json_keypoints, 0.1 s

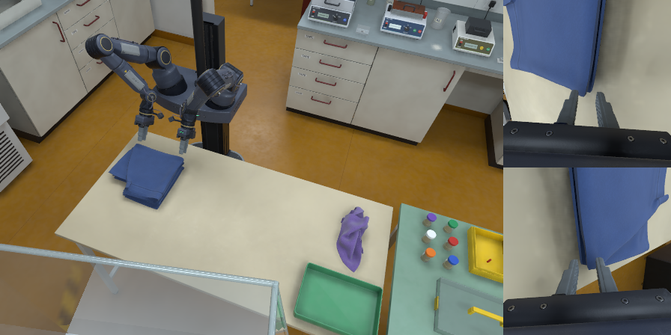R 392 -150 81, 58 0 -82, 82 1 58, 26. L 390 83 81, 57 1 -82, -82 -1 -57, 26. Base. Camera 1401 760 1410, -61 -19 -77, -35 94 5
{"right": {"points": [322.8, -149.4, 179.0, 373.2, -149.9, 67.7, 410.5, -149.6, 94.0]}, "left": {"points": [321.6, 81.7, 178.9, 371.6, 83.0, 67.5, 409.1, 83.3, 93.7]}, "base": [0.0, 0.0, 0.000]}

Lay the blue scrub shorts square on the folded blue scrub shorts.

{"right": {"points": [319.5, -150.2, 184.9, 362.9, -150.1, 70.7, 401.8, -149.9, 94.6]}, "left": {"points": [318.4, 81.9, 183.9, 361.3, 82.7, 69.5, 400.4, 83.1, 93.4]}}
